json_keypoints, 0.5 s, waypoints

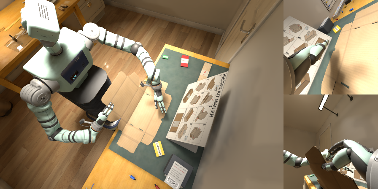R 384 -102 1036, -15 97 -17, 63 23 75, 40, tips 12 13 105, 18 65 106, 3 66 105. L 608 81 912, 0 -6 -100, -79 62 -4, 25, tips 46 -87 63, 23 -121 81, 4 -130 85. Base. Camera 715 -225 1734, -25 34 -91, 89 46 -7
{"right": {"points": [402.0, -219.1, 1057.0, 365.4, -109.1, 1014.0, 403.1, -95.4, 1059.0], "thumb": [12.3, 12.6, 104.9], "index": [17.7, 65.2, 105.6], "middle": [3.4, 65.8, 105.2]}, "left": {"points": [607.7, 88.6, 1031.6, 589.6, 95.1, 911.0, 625.4, 67.1, 912.7], "thumb": [46.2, -87.1, 62.7], "index": [22.8, -120.7, 81.2], "middle": [3.8, -129.5, 85.3]}, "base": [0.0, 0.0, 0.000]}

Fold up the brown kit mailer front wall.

{"right": {"points": [402.3, -219.9, 1056.4, 365.9, -109.7, 1013.6, 403.2, -96.2, 1058.2], "thumb": [12.2, 12.8, 105.0], "index": [17.7, 65.4, 105.6], "middle": [3.5, 65.3, 105.3]}, "left": {"points": [629.1, 70.9, 1053.8, 600.1, 79.3, 935.5, 643.2, 67.8, 932.5], "thumb": [47.0, -87.3, 62.8], "index": [22.9, -120.3, 81.5], "middle": [3.7, -130.2, 84.2]}, "base": [0.0, 0.2, 0.000]}
